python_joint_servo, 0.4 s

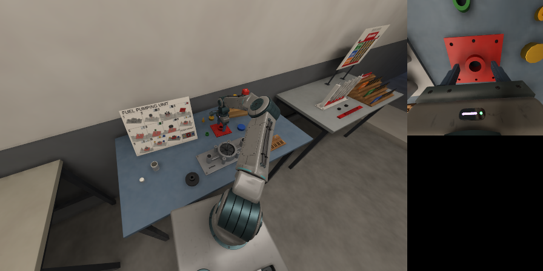R joints 43 69 45 72 -50 60 -87, 659 -214 32, 0 0 -100, 100 10 0, 74. Torso joints 600. Base. Camera -1 127 759, 63 -19 -75, -29 -96 0
arm.servo_j([0.757, 1.202, 0.794, 1.248, -0.879, 1.039, -1.523])
arm.gripper.move(0.074)
torso.move(0.600)
base.move(0.000, 0.000, 0.000)

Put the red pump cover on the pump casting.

arm.servo_j([0.751, 1.216, 0.785, 1.244, -0.884, 1.025, -1.520])
